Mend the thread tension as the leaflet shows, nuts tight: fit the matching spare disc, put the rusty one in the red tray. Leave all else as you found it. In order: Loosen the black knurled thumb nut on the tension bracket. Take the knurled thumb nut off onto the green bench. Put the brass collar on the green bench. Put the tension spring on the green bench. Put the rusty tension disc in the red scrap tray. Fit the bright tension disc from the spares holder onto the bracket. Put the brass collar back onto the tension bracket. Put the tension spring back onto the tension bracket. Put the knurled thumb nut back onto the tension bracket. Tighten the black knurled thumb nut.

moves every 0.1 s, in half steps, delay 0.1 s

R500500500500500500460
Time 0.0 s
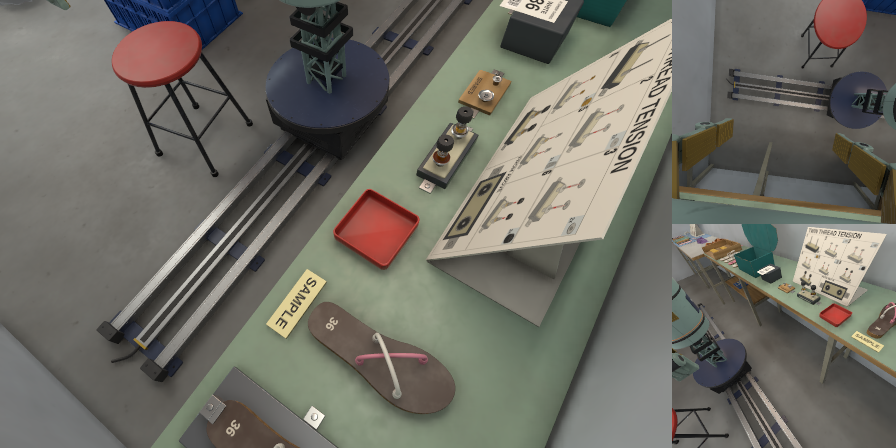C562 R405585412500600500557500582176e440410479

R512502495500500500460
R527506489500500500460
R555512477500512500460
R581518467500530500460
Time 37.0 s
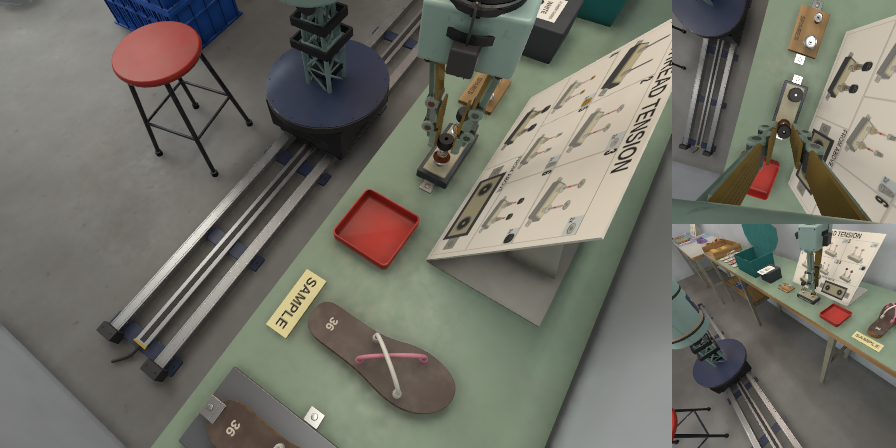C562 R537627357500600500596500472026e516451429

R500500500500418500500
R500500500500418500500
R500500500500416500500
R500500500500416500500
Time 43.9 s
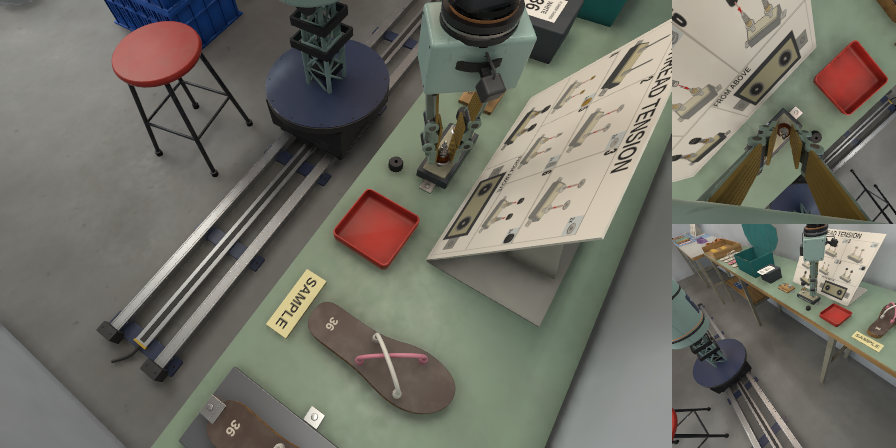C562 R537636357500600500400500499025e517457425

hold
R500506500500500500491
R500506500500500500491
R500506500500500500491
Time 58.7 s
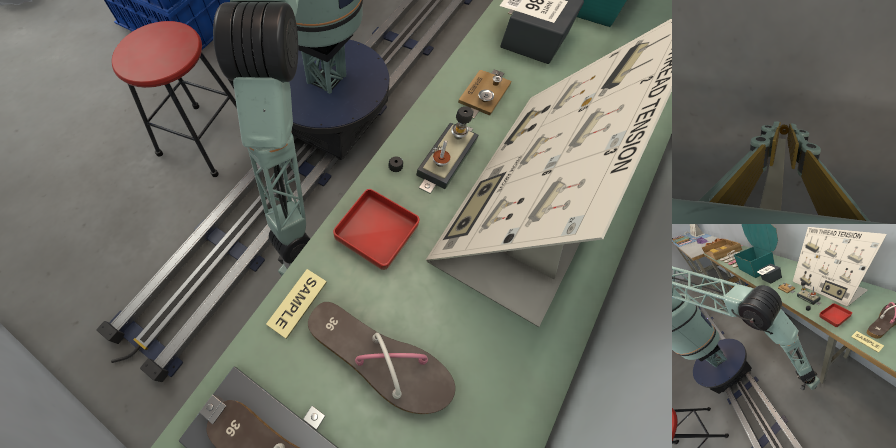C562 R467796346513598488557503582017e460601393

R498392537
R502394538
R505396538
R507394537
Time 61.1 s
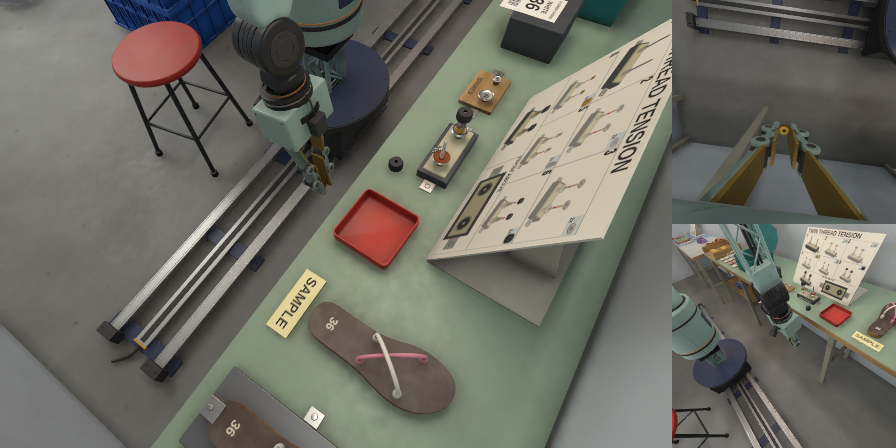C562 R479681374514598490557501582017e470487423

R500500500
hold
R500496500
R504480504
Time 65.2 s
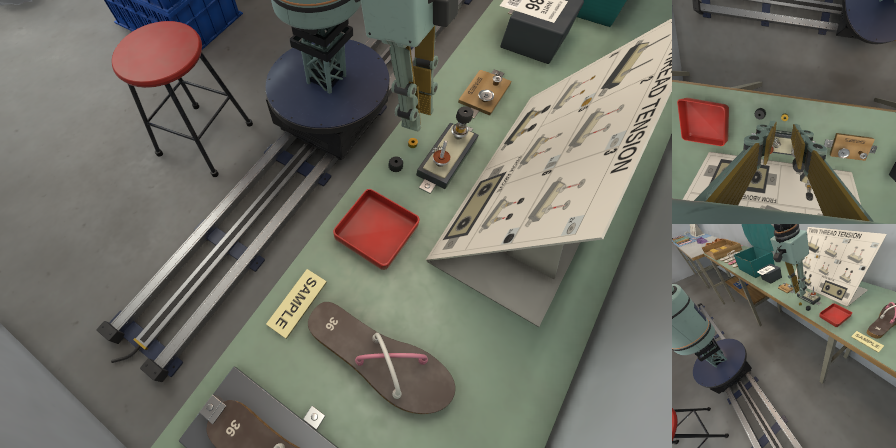C562 R527627373514599490557500582032e501445446

R500458500e500458500
R500460500e500458500
R500458500e500458500
R500460500e500458500
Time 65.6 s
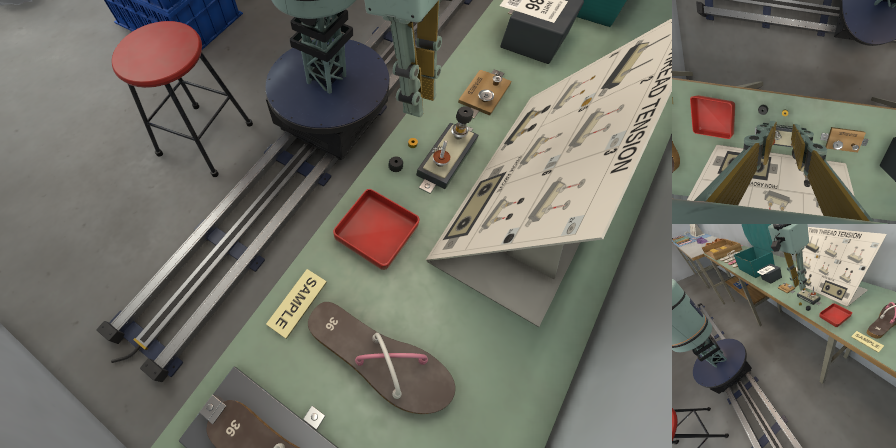C562 R527619373514599490557500582032e501439446

R500466500e500462494
R500482500e502476493
Re500490494
hold
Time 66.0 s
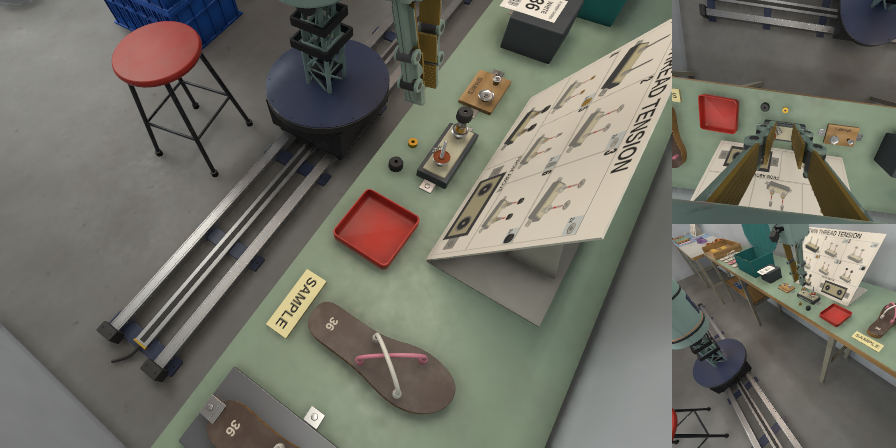C562 R527614373514599490557500582032e502431445

hold
R509502495504524499500
R516508488508548500500
R521512484511558501500
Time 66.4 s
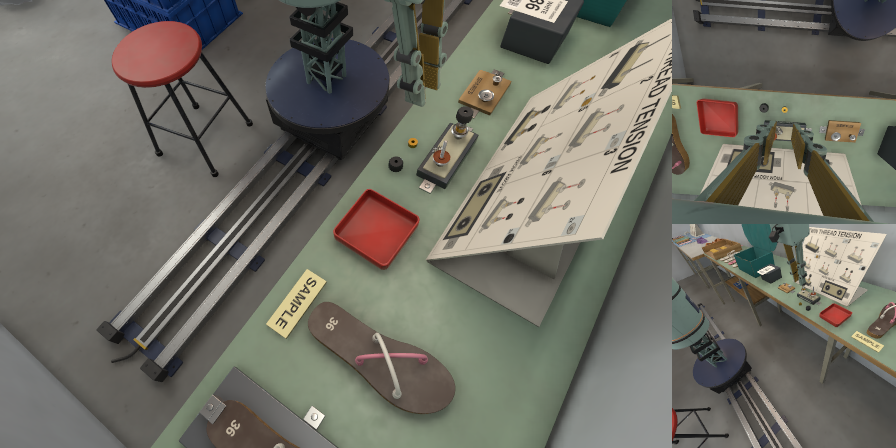C562 R528615372513599491570497571032e503433443

R521512484510560502500
R519512485510560502500
R522514486510560502500
R521512484507562502500
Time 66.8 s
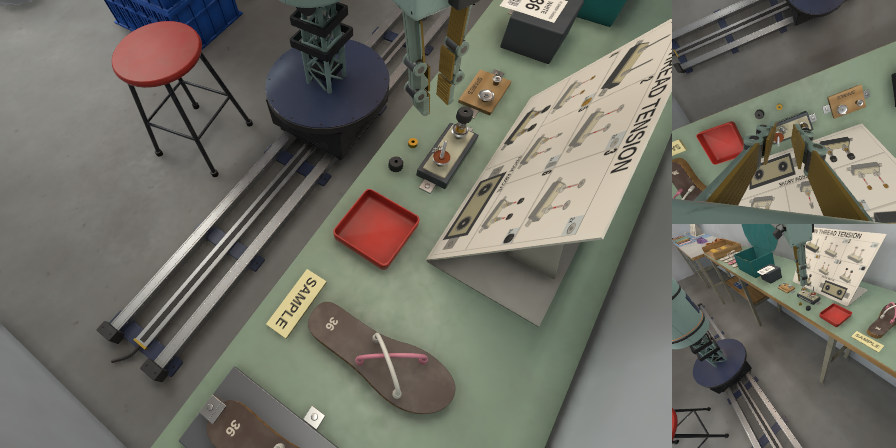C562 R533617369508600495594494534032e508437440

R521514484507564502500
R521512487506560503500
R518510487505552506500
R515508492505542506500
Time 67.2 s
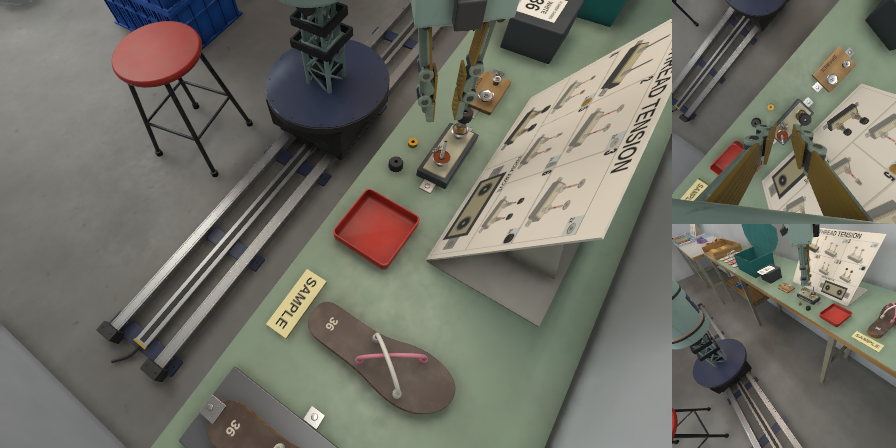C562 R537620366503600497599496490032e513442437

R509506492504528504500
R504502496501516504500
hold
hold
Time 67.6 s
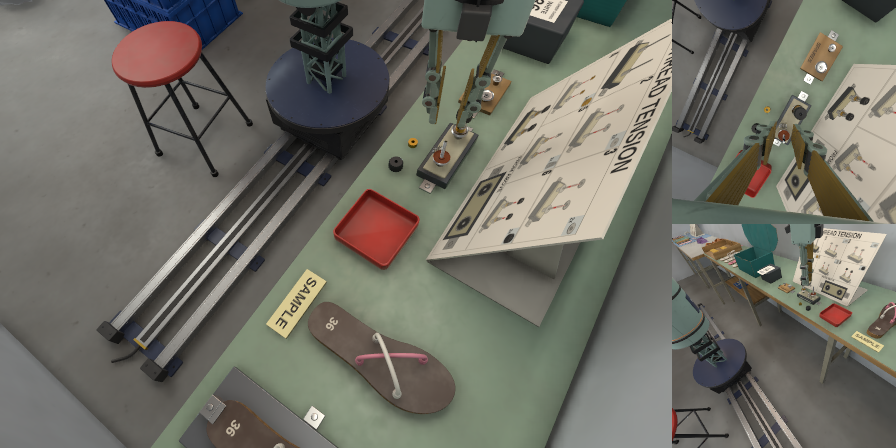C562 R538621365500600499597500476032e516444436

R500500500500500500500
hold
hold
hold
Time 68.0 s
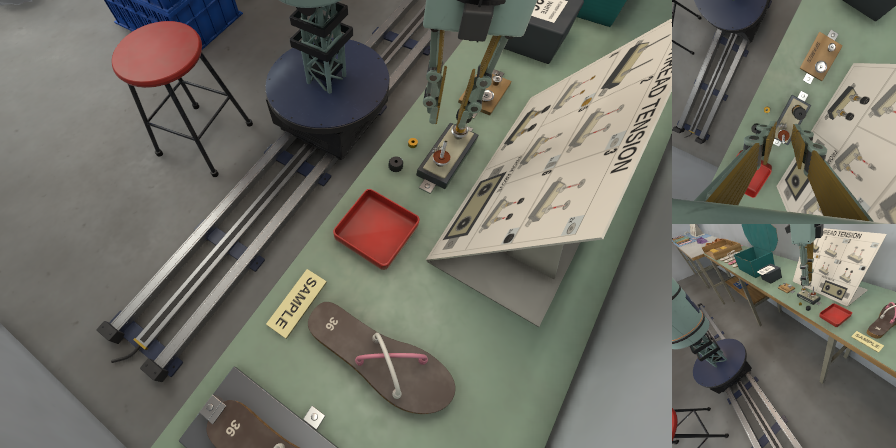C562 R538621365500600499597500476032e516444436

R499520501
R497538503
R499552501
R500552500
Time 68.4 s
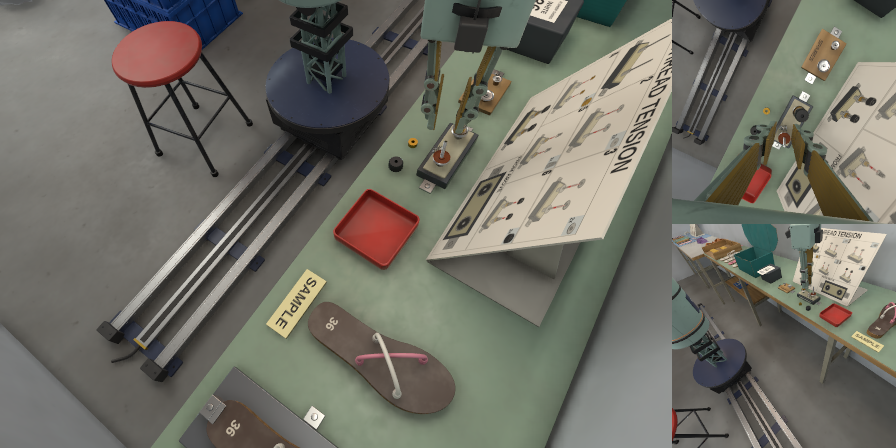C562 R538626365500600500597500476032e516446434

R499552499500500500500
R500552500
R500540500
R501530501
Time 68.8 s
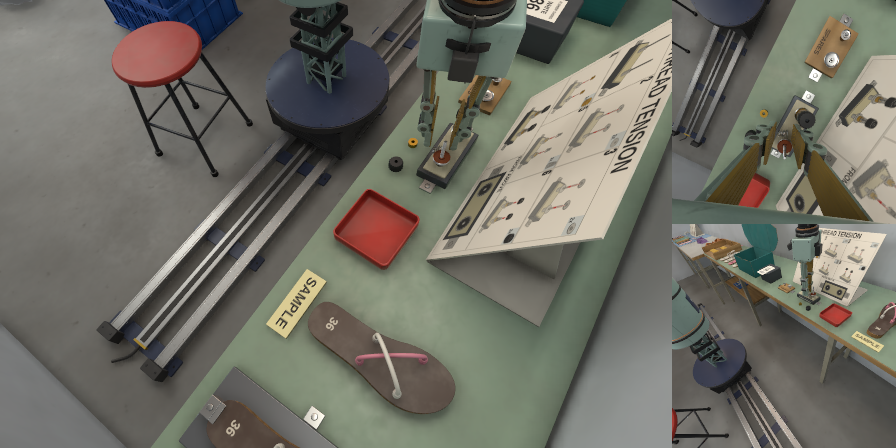C562 R538638365500600500597500476032e518455427

R500518500
R500512500
hold
R500502500
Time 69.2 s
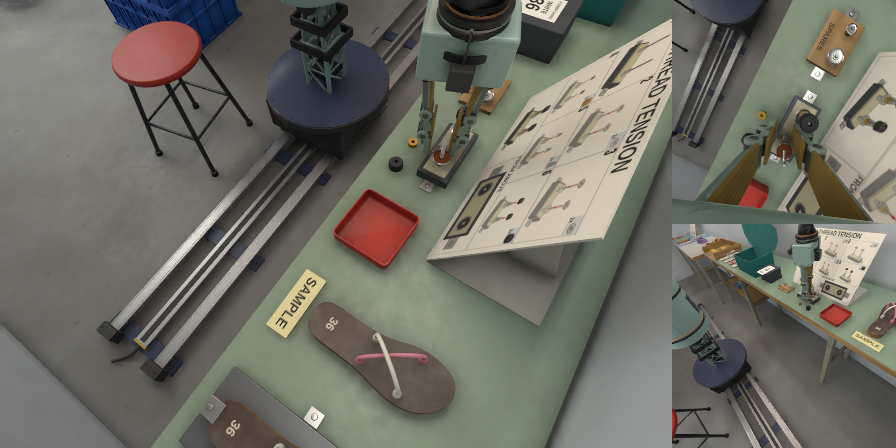C562 R538641365500600500597500476032e519457426

hold
R500502500500500500483
hold
hold
hold
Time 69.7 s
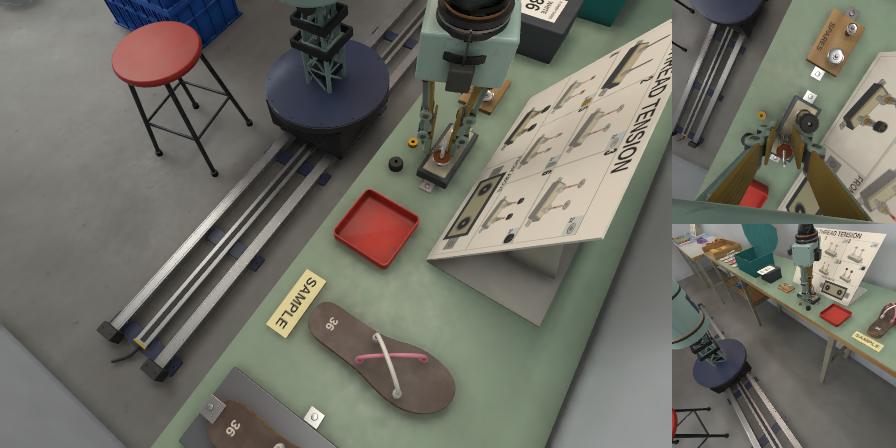C562 R538641365500600500597500476024e519457426

R500500500
hold
R500500500500500500493
R500500500500500500504
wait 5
R487494504
R474488510
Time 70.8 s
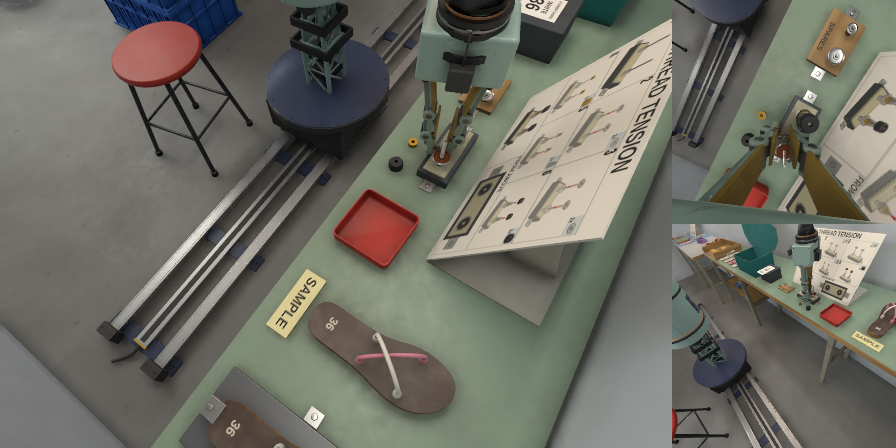C562 R538641365500600500597500476019e519457426

R462480515
R461478516500494500500
R470480514501470501500
R481486515501444501500
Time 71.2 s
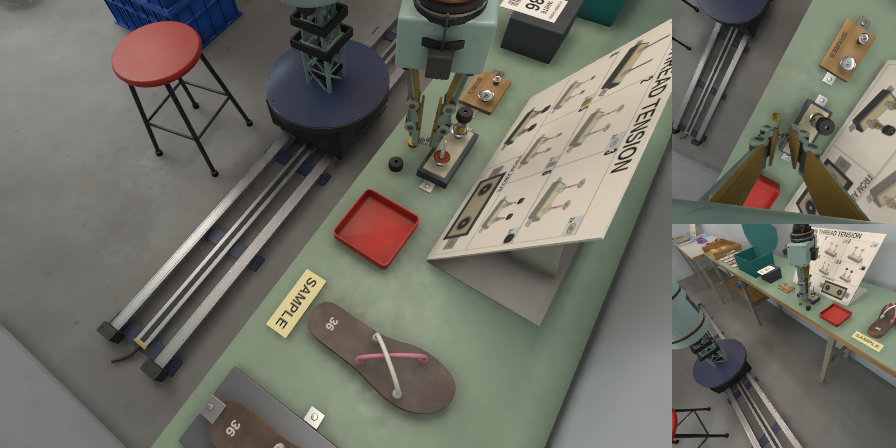C562 R529636369501600499599499485019e513451429

R492492515503428503500
R498494518501424501500
R503498521501422501500
R506500522501424501500
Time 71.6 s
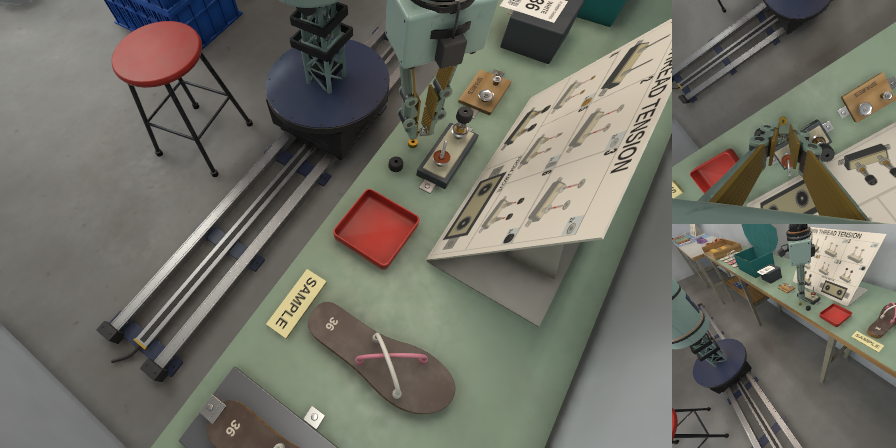C562 R528635372500600499595500532019e512449430

R507500520501424501500
R508502517503422500500
R509502519501422499500
R509504519501424499500
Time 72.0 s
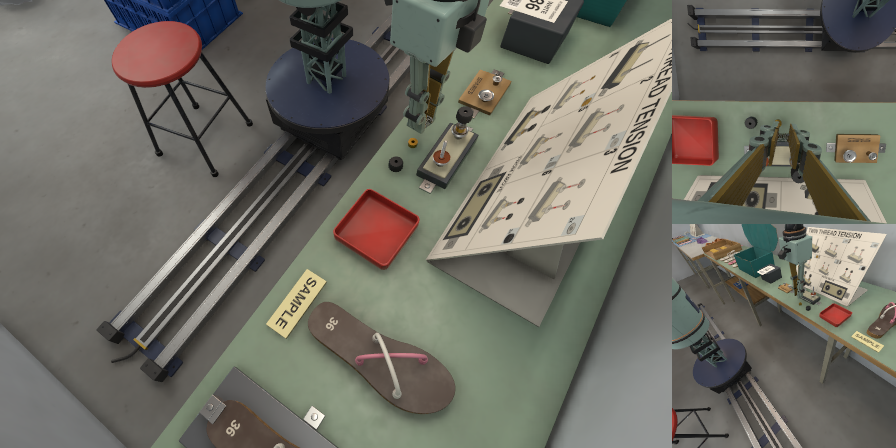C562 R530635377500600500556500583019e514448432

R509504519500424500500
R508504517500422500500
R508506517500422500500
R508508517500422500500
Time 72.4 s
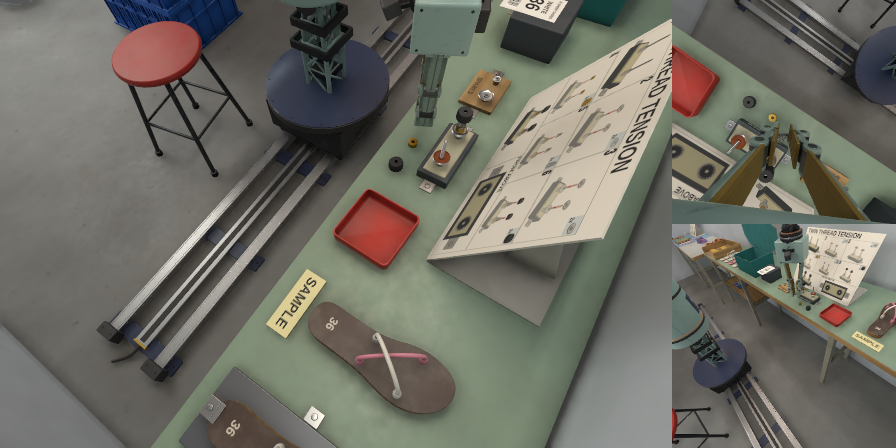C562 R532637381500600500501500600019e516447433

R509510516500422500500
R508512515501422499500
R505516512501422499500
R502520509500424500500
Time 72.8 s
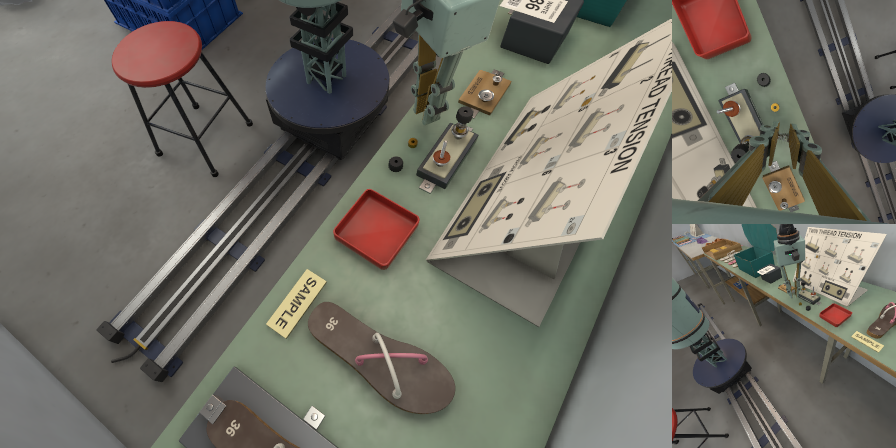C562 R534639383500600500452500588019e518448433

R503522506500434500500
R500524503500448500500
R500524500500470500500
R500524500
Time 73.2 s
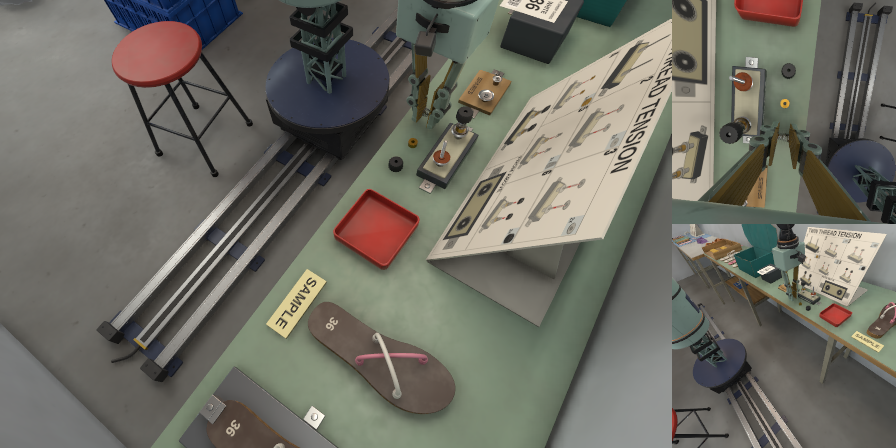C562 R534644384500600500418500558019e519452430

R500518500499498499500
R500514500
hold
R500502500500500500512
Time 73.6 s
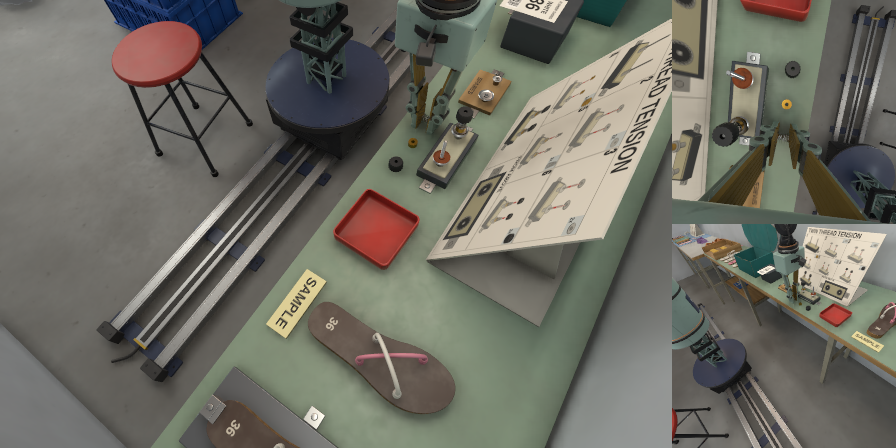C562 R534647384500600500418500557019e519454429

hold
R500500500
hold
hold
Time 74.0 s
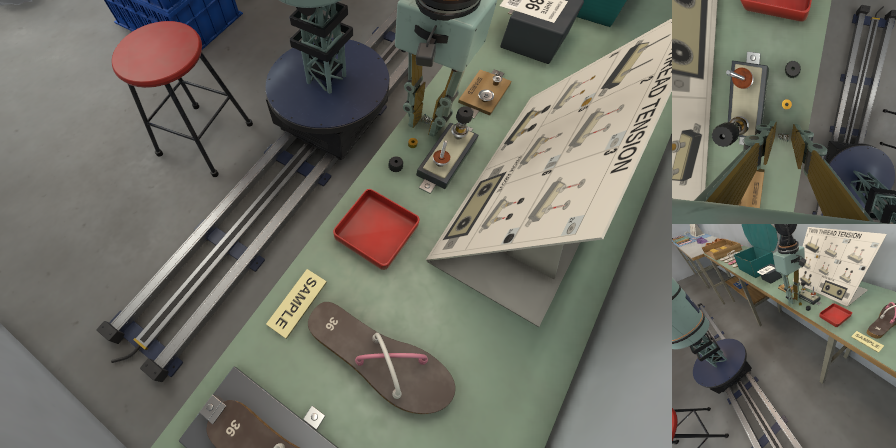C562 R534647384500600500418500557032e519454429

hold
R500482500
R500458500500500500509
R500430500
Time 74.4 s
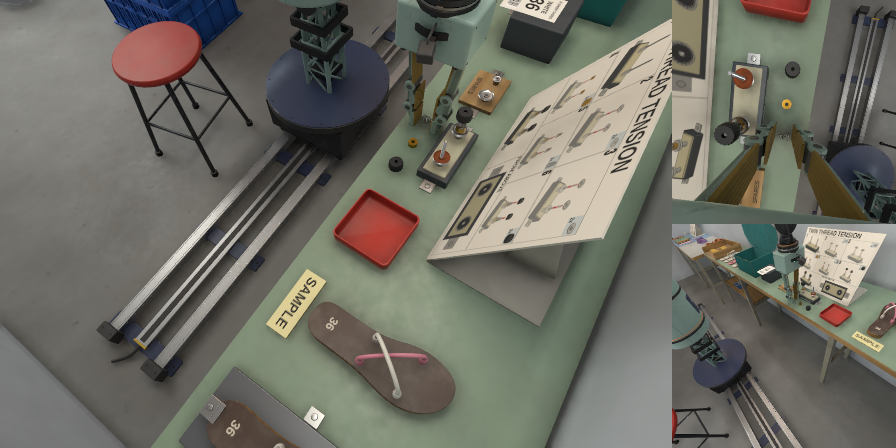C562 R534643384500600500418500557032e519451431

R500414494
R502406482501500501500
R505412463
R509436438
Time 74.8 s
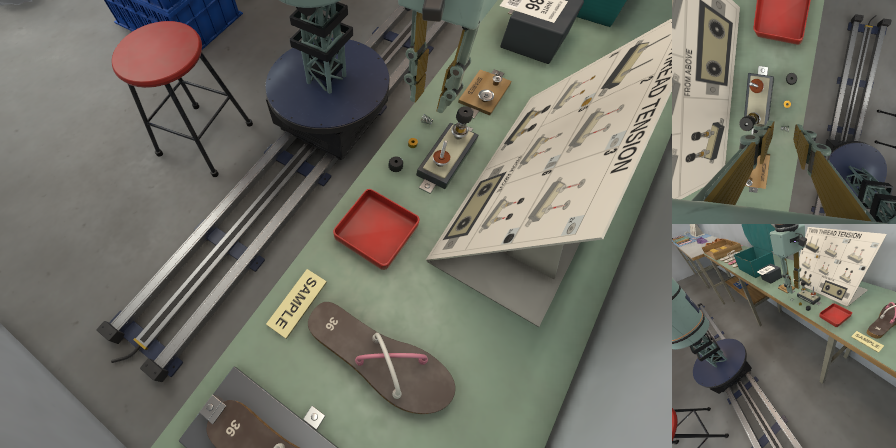C562 R534626382500600499418501557041e516441438

R510462418
R511492404
R510514407
R509540430
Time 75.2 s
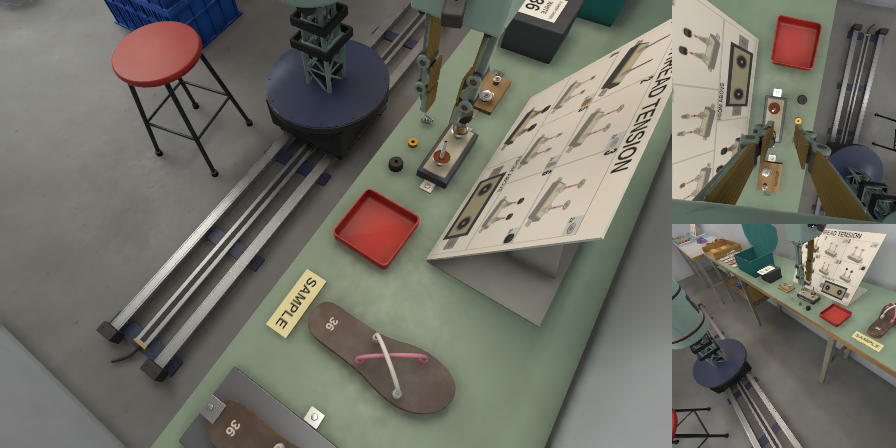C562 R536620363500600501418499557041e515445434

R507554456
R502554482
R502546493
R500536500
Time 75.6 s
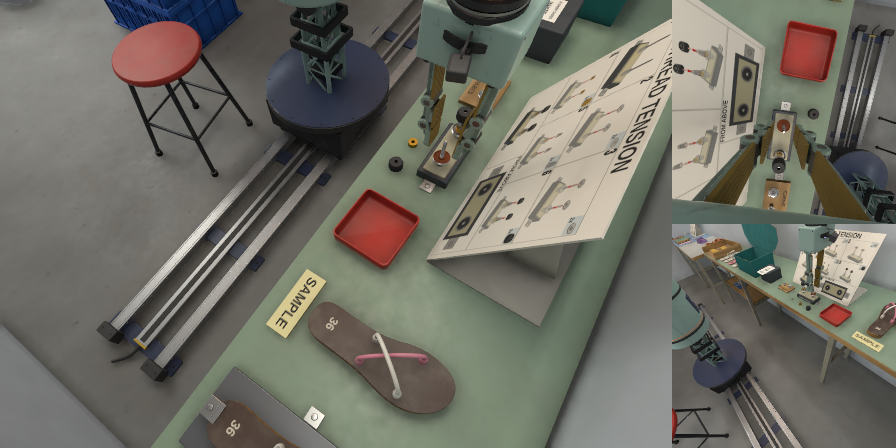C562 R537630357500600502418499557041e516453428

R500530500
R500522500
R500516500
R500512500
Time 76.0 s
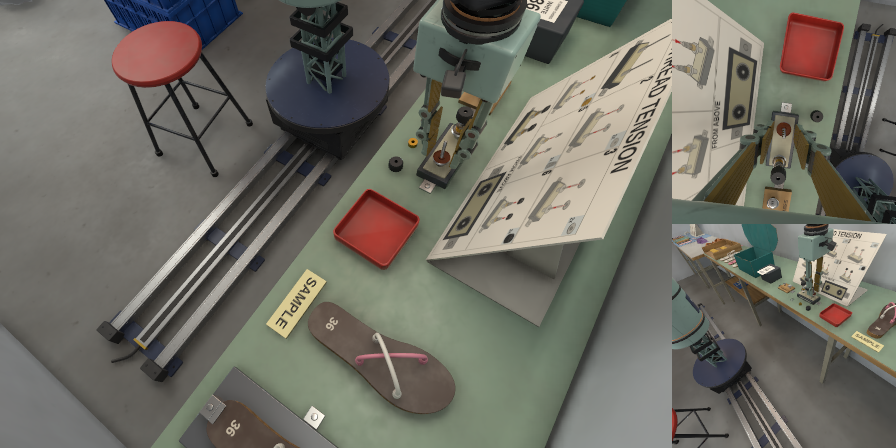C562 R537635357500600500418500557041e517457426

hold
R500504500
hold
R500500500500500500483
hold
